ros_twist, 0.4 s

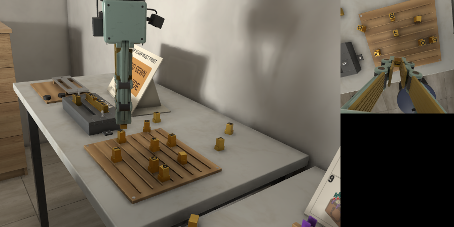R 744 75 113, 0 -1 -100, -37 -93 0, 15. Camera 450 -512 369, 55 75 -36, 82 -57 6

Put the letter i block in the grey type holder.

twist: {linear: {x: 0.002, y: 0.262, z: 0.009}, angular: {x: 0.01, y: 0.00, z: -1.07}}
gripper: {position: 0.000}
